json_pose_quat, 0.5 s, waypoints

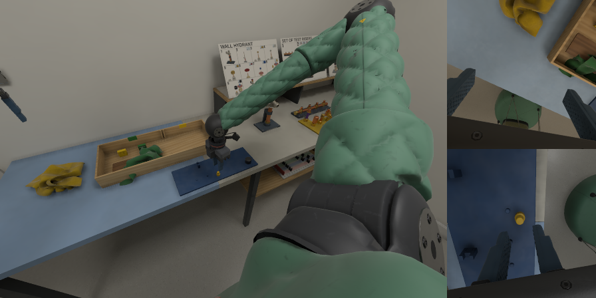R 520 -383 863, 0 0 -100, -100 6 0, 29. L 857 159 1147, 0 0 -100, 0 -100 0, 110. Head -42 41. Camera 126 -58 1409, 55 -51 -66, -67 -74 1
{"right": {"position": [0.520, -0.383, 0.863], "rotation": [0.001, -0.686, 0.728, 0.000], "gripper": 0.029}, "left": {"position": [0.857, 0.159, 1.147], "rotation": [0.001, -1.000, 0.000, 0.001], "gripper": 0.110}, "head": [-0.734, 0.714]}

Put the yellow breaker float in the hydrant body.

{"right": {"position": [0.521, -0.383, 0.818], "rotation": [0.002, -0.686, 0.728, 0.001]}, "left": {"position": [0.857, 0.158, 1.147], "rotation": [0.002, -1.000, 0.000, 0.001]}}
